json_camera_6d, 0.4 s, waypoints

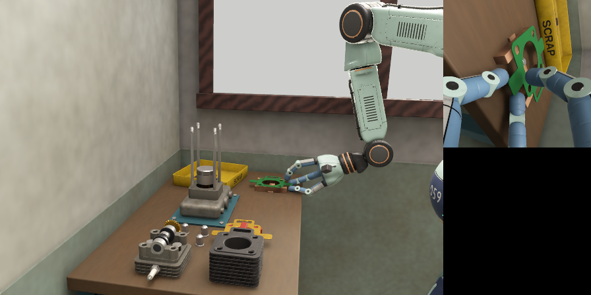R 205 103 1177, -89 35 30, -10 -77 62, 21, tips 0 -19 146, 16 9 147, -17 10 147. Base. Camera 411, 1 -97 -25
{"arm": {"position": [0.205, 0.103, 1.177], "rotation": [-0.450, -0.525, -0.723, -0.099, -0.775, 0.625], "gripper": 0.021, "thumb": [0.000, -0.019, 0.146], "index": [0.016, 0.009, 0.147], "middle": [-0.017, 0.010, 0.147]}, "base": [0.000, 0.000, 0.000]}

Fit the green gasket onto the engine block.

{"arm": {"position": [0.204, 0.105, 1.179], "rotation": [-0.450, -0.525, -0.722, -0.099, -0.774, 0.625], "gripper": 0.008, "thumb": [0.000, -0.012, 0.146], "index": [0.009, 0.005, 0.147], "middle": [-0.011, 0.006, 0.147]}, "base": [0.000, 0.000, 0.000]}
